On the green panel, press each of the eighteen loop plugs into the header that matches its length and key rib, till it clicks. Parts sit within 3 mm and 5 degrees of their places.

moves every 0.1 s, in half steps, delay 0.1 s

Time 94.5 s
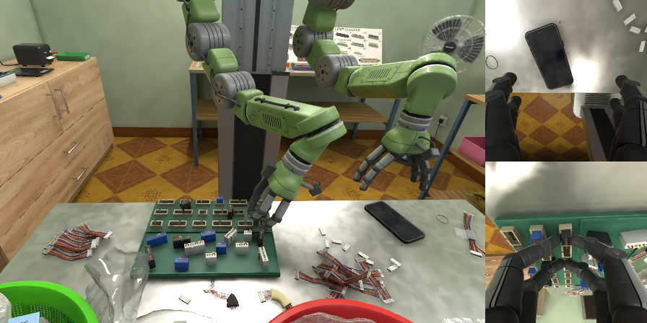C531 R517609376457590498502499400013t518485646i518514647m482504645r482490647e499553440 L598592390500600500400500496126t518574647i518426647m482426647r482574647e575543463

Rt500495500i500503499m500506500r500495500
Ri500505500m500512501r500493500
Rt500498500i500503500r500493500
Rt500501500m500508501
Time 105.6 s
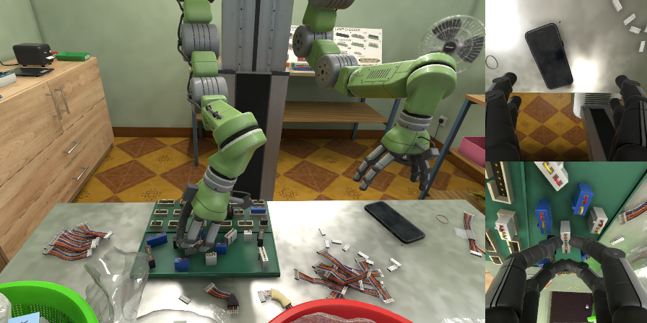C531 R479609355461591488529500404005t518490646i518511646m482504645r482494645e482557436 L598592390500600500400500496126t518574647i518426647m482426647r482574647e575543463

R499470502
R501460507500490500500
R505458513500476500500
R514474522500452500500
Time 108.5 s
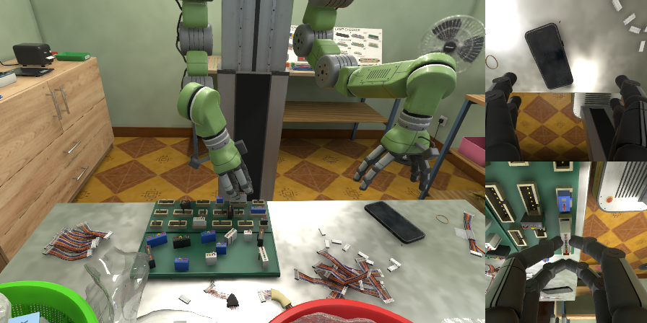C531 R507606395541591501497500600005t518490646i518511646m482504645r482494645e471565470 L598592390500600500400500496126t518574647i518426647m482426647r482574647e575543463

R500502500504500500500t501526485i498461474
R500506500i498461474
R502510501i498461474
R503516503t500526485i498461474
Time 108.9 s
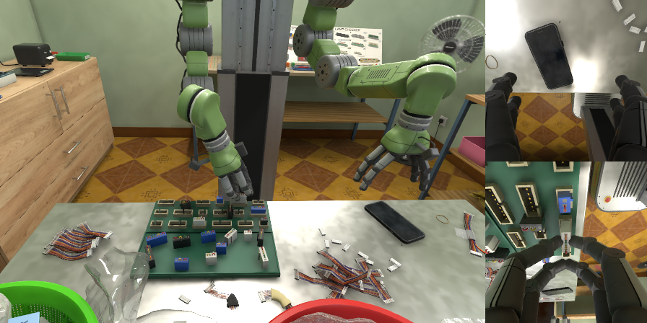C531 R508607395541591503497498600005t519490646i518511646m482504645r482494645e471565468 L598592390500600500400500496126t518574647i518426647m482426647r482574647e575543463

R505522504i498461474
R505528504i498462475
R507532505i498462475
R507530505
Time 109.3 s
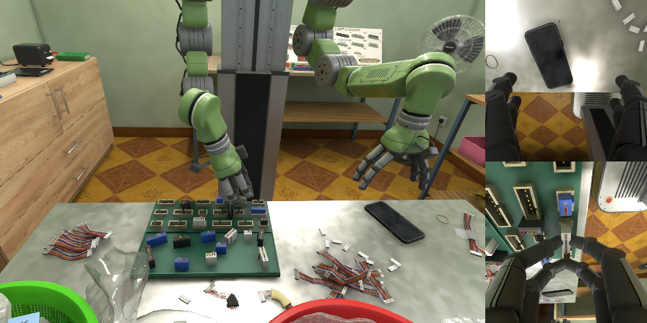C531 R508610395541591502497499600005t519490645i518511645m482504645r482494645e471565468 L598592391500600500400500496126t518574647i518426647m482426647r482574647e575543463

R505520504
R500506504
R497494503
R497494503
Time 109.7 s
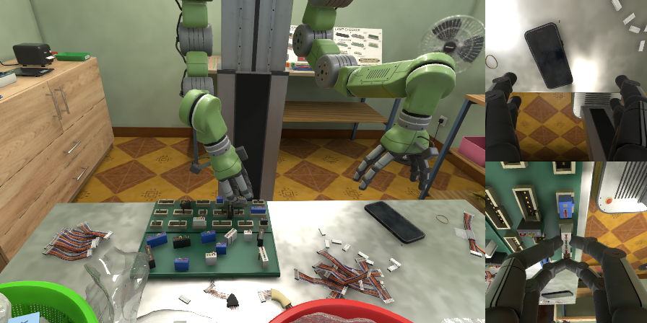C531 R508609395540591503497498600005t519490645i518511646m482504645r482494645e471565468 L598592390500600500400500496126t518574647i518426647m482426647r482574647e575543463

hold
R498494504
hold
Rt499521489i500470483m500472482r500528482
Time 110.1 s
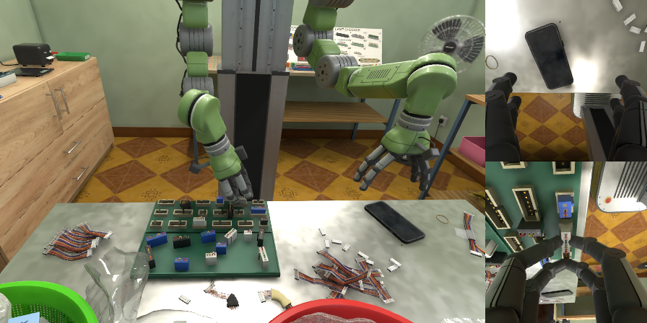C531 R508609395541591503497498600005t519490646i518511646m482504645r482494645e471565469 L598592390500600500400500496126t518574647i518426647m482426647r482574647e575543463

Rt500508497i500489496m500490495r500510495
Rt500499500i500501500m500501500r500499500
hold
Rt500499499i500501499m500501499r500499499
Rt500499499i500502499m500501499r500499499
